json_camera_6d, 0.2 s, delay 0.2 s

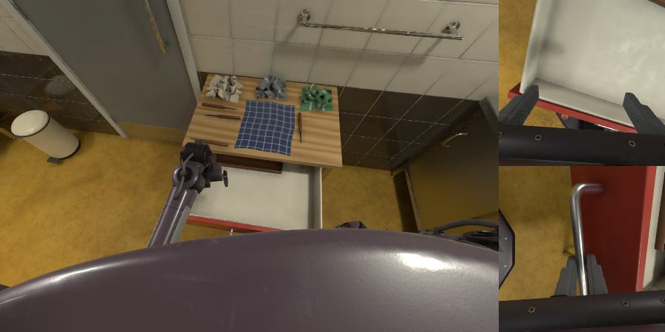R 9 303 815, 8 -20 98, 11 -97 -21, 12. L -146 70 756, 0 48 88, 99 -10 5, 110. Base. Camera 903, 0 -47 -88
{"right": {"position": [0.009, 0.303, 0.815], "rotation": [-0.990, -0.126, 0.057, 0.112, -0.971, -0.213], "gripper": 0.012}, "left": {"position": [-0.146, 0.070, 0.756], "rotation": [-0.108, -0.874, 0.474, 0.994, -0.095, 0.052], "gripper": 0.110}, "base": [0.000, 0.000, 0.000]}

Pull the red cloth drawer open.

{"right": {"position": [0.009, 0.313, 0.808], "rotation": [-0.989, -0.132, 0.062, 0.116, -0.970, -0.213], "gripper": 0.000}, "left": {"position": [-0.146, 0.070, 0.756], "rotation": [-0.108, -0.875, 0.472, 0.994, -0.095, 0.053], "gripper": 0.110}, "base": [0.000, 0.000, 0.000]}
